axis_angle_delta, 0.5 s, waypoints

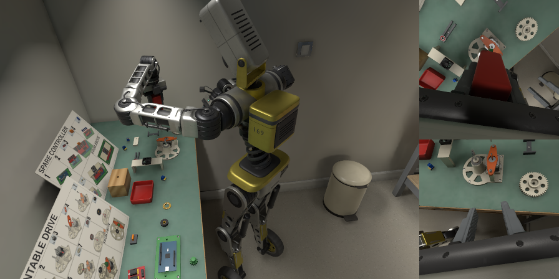R 375 -26 139, 29 62 -73, 91 -42 0, 42. L 484 141 257, 1 0 -100, -18 -98 0, 42. Base. Camera -508 727 902, 58 -53 -61, -71 -70 -6

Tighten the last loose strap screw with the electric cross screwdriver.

right position: 0.2 0.1 -0.2; rotation: -0.47 0.86 -0.20 0.1
left position: -3.7 -4.5 -2.6; rotation: 0.51 0.71 0.49 0.3; gripper: 3.2
base: 0.0 0.0 0.0
